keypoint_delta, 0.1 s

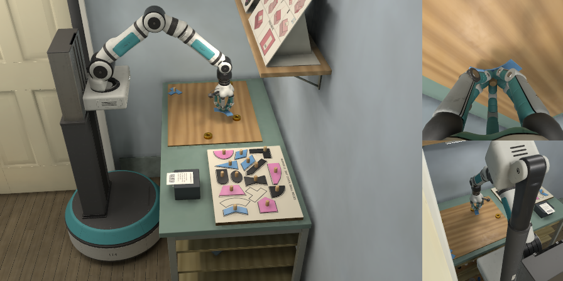R 58 1264 1964, 0 100 0, 17 0 99, 11, tips 0 -11 146, 12 -3 147, 8 12 146, -8 12 146, -12 -4 146. Base. Camera 1353, 0 60 80, 100 1 0

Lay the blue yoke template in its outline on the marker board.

R501499446504500510495500489t500513492i482506488m489484488r511484489l517506489 B500500500
